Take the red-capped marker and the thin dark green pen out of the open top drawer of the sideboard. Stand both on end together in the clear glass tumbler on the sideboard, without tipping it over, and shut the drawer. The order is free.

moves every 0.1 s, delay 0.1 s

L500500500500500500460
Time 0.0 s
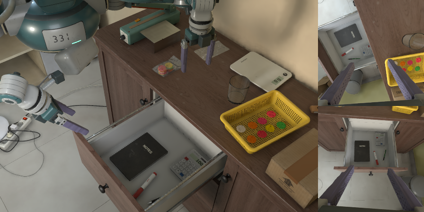C547 R444682403545585528557497418080e369651405 L532674455500600500591500542080e524637504

L498505498499502500460
L494513494498505500460
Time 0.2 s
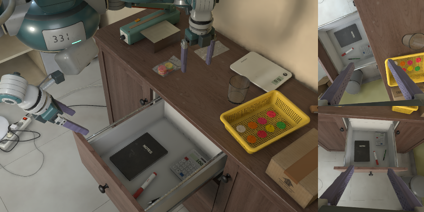C547 R444682403545585528557497418080e369651405 L532674455500600500591500542080e524637504

L489523490496508500500
L485532487494511500460
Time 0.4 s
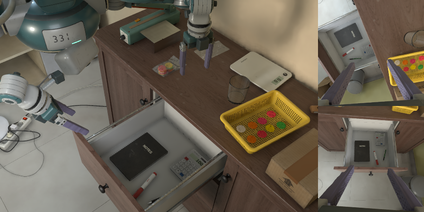C547 R444682403545585528557497418080e369651405 L530677453500600498593501538073e524638505

L481540484492514500460
L478546482491517500500
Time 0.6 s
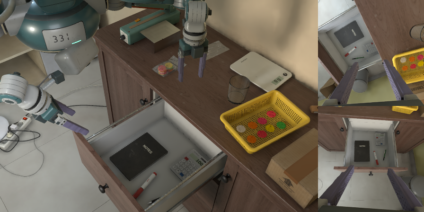C547 R444682403545585528557497418080e369651405 L527685450500600494596502529055e524640507

L478549480491518499500
L479549479491518499500
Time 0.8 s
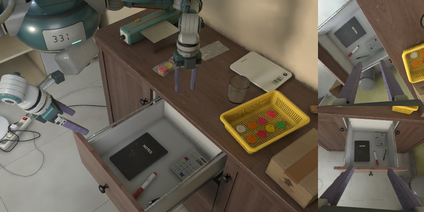C547 R444682403545585528557497418080e369651405 L522695446499599487599503517037e524642509

L479548479491517500500
L478549479491517500500
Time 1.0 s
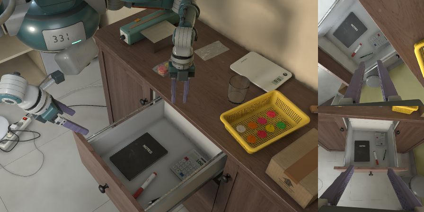C547 R444682403545585528557497418080e369651405 L518705442497598482600503504028e523645509

L478549479491517500500
L478549479490518499500
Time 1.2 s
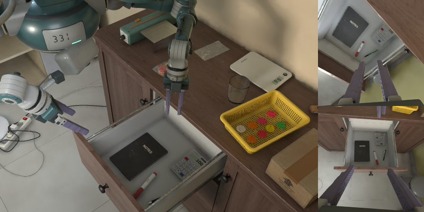C547 R444682403545585528557497418080e369651405 L513715438495597476600504492028e523649507

L478549480490518499500
L478548480491517499500
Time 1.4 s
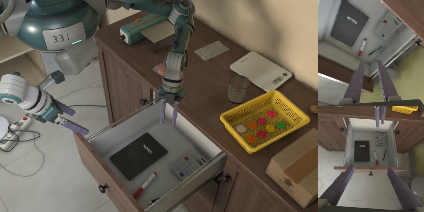C547 R444682403545585528557497418080e369651405 L508726433491595471598502478028e521654505

L478548480491517499500e489525483
L478549480491517499500e486525481
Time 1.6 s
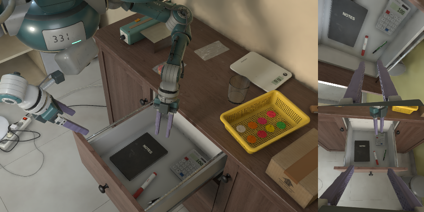C547 R444682403545585528557497418080e369651405 L503736429487593466594501467028e519660502

L479546481491516499500
L481541483492515499500
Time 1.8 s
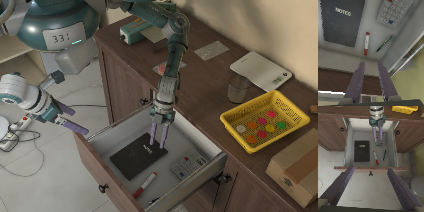C547 R444682403545585528557497418080e369651405 L499746426483591462589498455028e517665498

L485533487494512499500
L490524490495508499500
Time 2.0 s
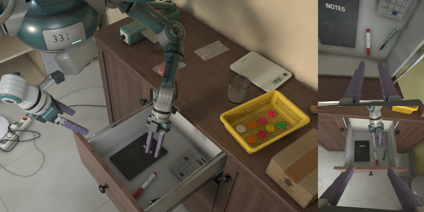C547 R444682403545585528557497418080e369651405 L495754422479589459584495446028e513670494

L495514494497505499500
L498506498
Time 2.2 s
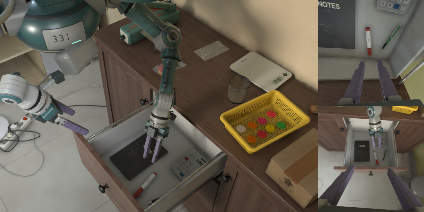C547 R444682403545585528557497418080e369651405 L493758420477588457581493442028e510673492

hold
hold
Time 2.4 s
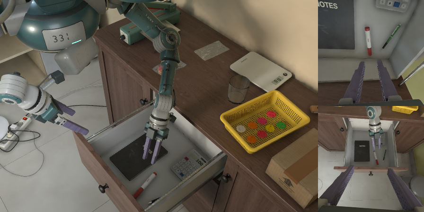C547 R444682403545585528557497418080e369651405 L492759420477588457581492441028e509674491

hold
R500502500e500503500 L500502500e501502499
R500509500e500509500 L500509500e501508499
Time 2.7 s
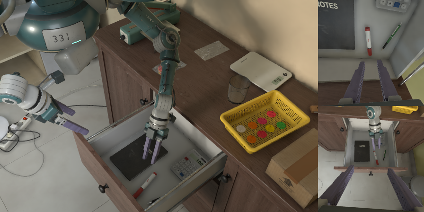C547 R444682403545585528557497418080e369651405 L492759420477588457581492441028e509674491

R500517500e500517500 L500517499e500517499
R500524500e500523500 L500524499e498523499
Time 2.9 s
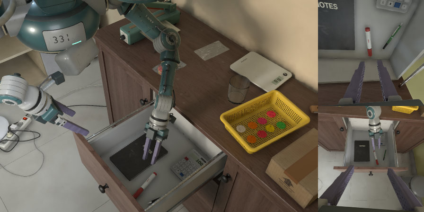C547 R444684403545585528557497418080e369653405 L492761420478588457581492441028e509675491

R500528500e499525501 L500528500e497525498
R500526500e499524501 L501525500e498524499
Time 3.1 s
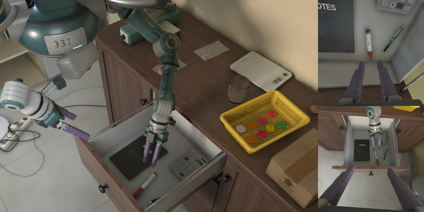C547 R444689403545585528557497418080e369657405 L492766420477588457581492441028e508680490

R500522500e500522500 L501521500e500522500
R500520500e500521500 L501520500e501521501
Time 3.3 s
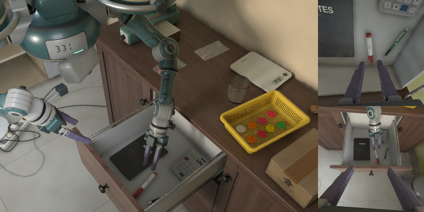C547 R444694403545585528557497418080e368663405 L492771420477588457581492441028e508685490

R500518500e500520499 L500519500e502520501
R500513500e501516499 L500514500e504517502
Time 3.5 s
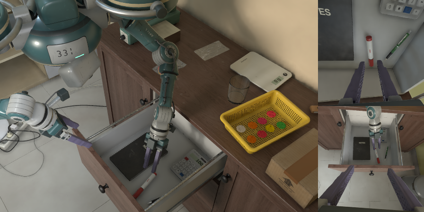C547 R444699403545585528557497418080e368667405 L492776420477588457581492441028e508690490

hold
hold
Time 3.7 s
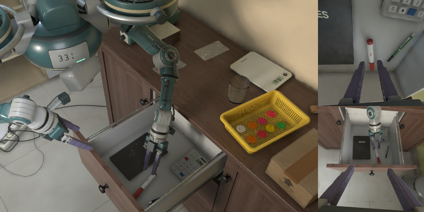C547 R444702403545585528557497418080e368671405 L492779420477588457581492441028e509694491

hold
hold
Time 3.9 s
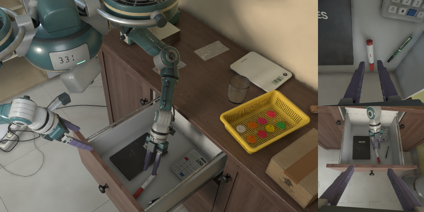C547 R444702403545585528557497418080e369671405 L493779420478588457581492441028e509694491

hold
L500508500500500501500
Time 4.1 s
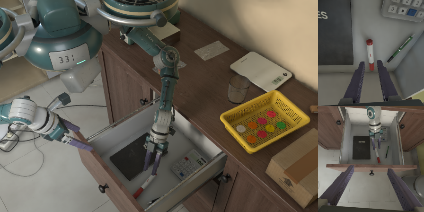C547 R444702403545585528557497418080e369671405 L492779420478588457581492441028e509694491

L500515499499501502500
L500519499
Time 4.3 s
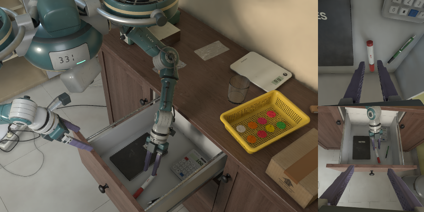C547 R444702403545585528557497418080e369671405 L493781420477587457581493441028e508695490

L500519499
L500517499
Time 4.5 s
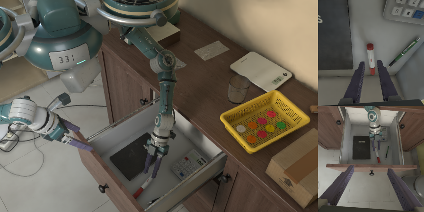C547 R444702403545585528557497418080e369671405 L492785420475587457580493441028e506697489

L501514499
L501512500
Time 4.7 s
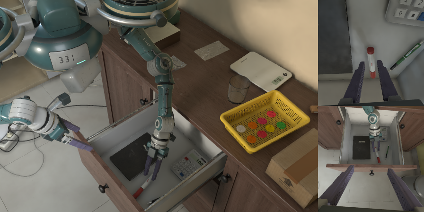C547 R444702403545585528557497418080e369671405 L492788419475587457580493441028e503699487

L501510500
hold
